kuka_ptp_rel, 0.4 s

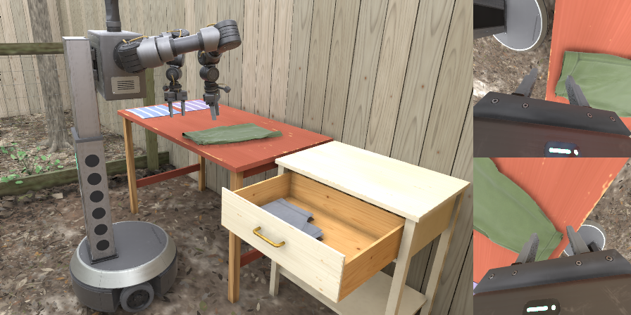R joints 107 23 -119 123 -64 -8 45, 467 -173 967, 17 1 -99, -62 -77 -12, 56. L joints 97 3 -109 128 -67 -10 128, 341 33 937, 1 -10 -99, 99 10 0, 56. Torso joints 777. Base. Camera -272 -1757 1422, 45 82 -36, 88 -47 3

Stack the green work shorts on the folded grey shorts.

R: PTP_REL {A1 -5.29, A2 -1.76, A3 1.41, A4 -2.77, A5 2.60, A6 2.02, A7 14.80}
L: PTP_REL {A1 -2.88, A2 3.41, A3 -1.25, A4 -3.21, A5 2.06, A6 -3.05, A7 -4.69}
